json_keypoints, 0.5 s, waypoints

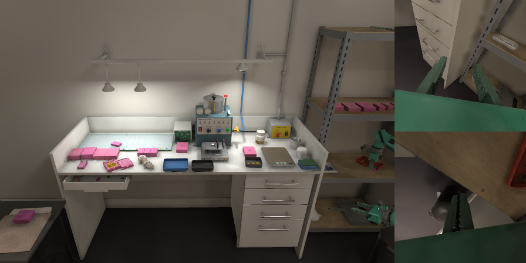R 243 -464 639, 0 1 -100, -14 -99 -1, 3. L 292 -43 611, 90 -33 -28, -34 -94 0, 58. Base. Camera 426 1376 1633, 49 -75 -44, -84 -54 0
{"right": {"points": [242.9, -465.1, 759.0, 244.8, -452.8, 639.1, 241.5, -475.4, 638.9]}, "left": {"points": [183.6, -4.0, 644.2, 278.6, -79.9, 610.8, 305.2, -6.7, 610.8]}, "base": [0.0, 0.0, 0.000]}

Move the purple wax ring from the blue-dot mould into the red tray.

{"right": {"points": [225.2, -659.6, 756.5, 228.6, -650.9, 636.4, 221.2, -669.5, 636.5]}, "left": {"points": [183.7, -4.4, 644.0, 278.7, -80.4, 610.6, 305.3, -7.1, 610.6]}, "base": [0.1, 0.1, 0.000]}
